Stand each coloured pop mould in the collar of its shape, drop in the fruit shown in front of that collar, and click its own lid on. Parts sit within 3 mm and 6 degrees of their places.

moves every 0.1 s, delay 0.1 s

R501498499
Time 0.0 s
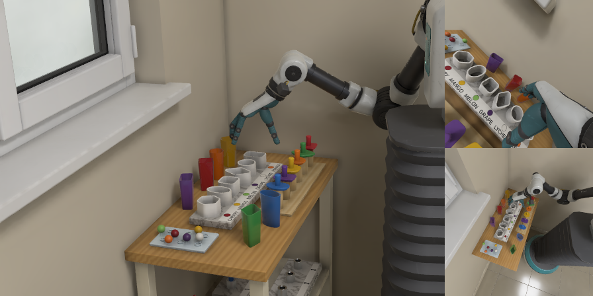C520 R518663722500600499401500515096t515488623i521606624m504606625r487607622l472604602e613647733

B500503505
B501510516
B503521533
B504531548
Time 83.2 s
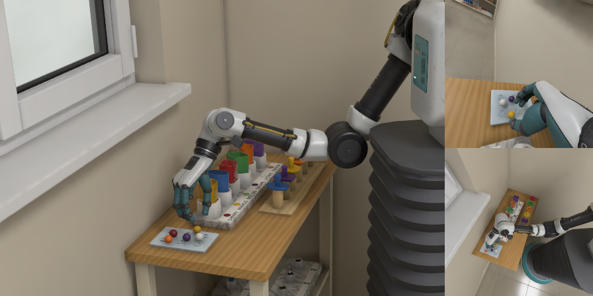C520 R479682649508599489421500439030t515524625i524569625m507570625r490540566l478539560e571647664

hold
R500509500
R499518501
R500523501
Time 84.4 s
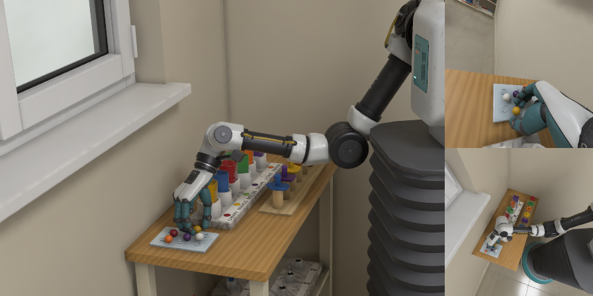C520 R479692650508599489421500439026t516526625i524567625m506568625r490540566l478539560e571648665

Rt499505500i500495500m500496500
Rt500504500m500499501
Rt500505500i500495500m500501500
Rt500505500i500495500
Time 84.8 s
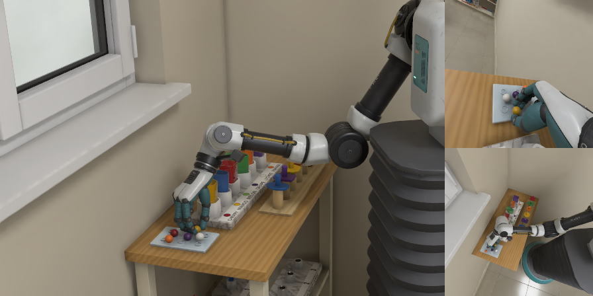C520 R479692649508599489421500439017t515532625i524562625m506565625r490540566l478539560e571648665

Rt500501500i500499500m501500500
Rt501504498i499498499m500497499r500500499l501500499
Rt501505498r500500497l501500497
Rt501506498i499497499m500496499
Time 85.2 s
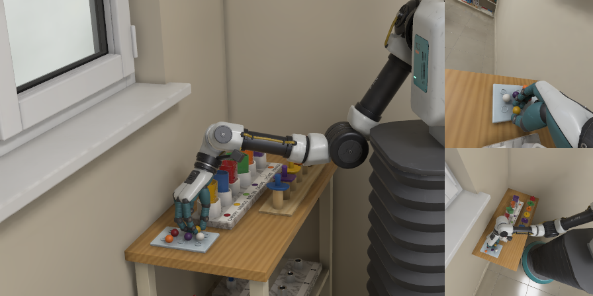C520 R479692650508599489421500439015t515533624i524561625m506565625r490540565l479539559e571648665

Ri499496499r500500497
R501497500m500497500r500500497l500500498
R501489500l500500498
R501478500r500501498l500501498
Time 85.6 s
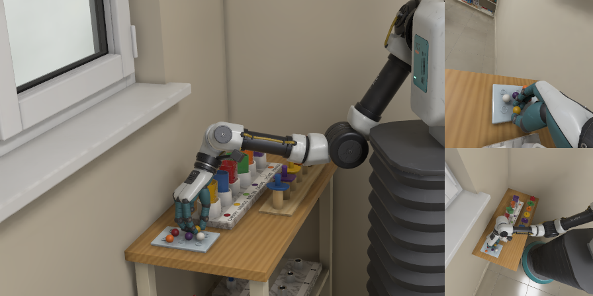C520 R479691650509599489421500439013t515534624i524561625m506563625r490540562l479539556e571648665

R502463502500499500500
R503454505
R505450513500497500500r500501499l500501499
R509454520500495500500
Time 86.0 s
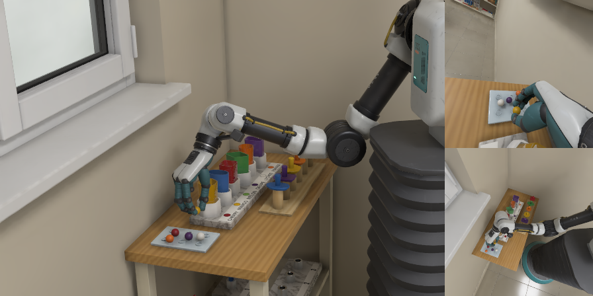C520 R479677651508599489421500439013t515534624i524561625m506563625r490541560l479540555e570647666

R512463532500493500500
R515473540500492500500
R518485546500491499500
R519493548500490499500
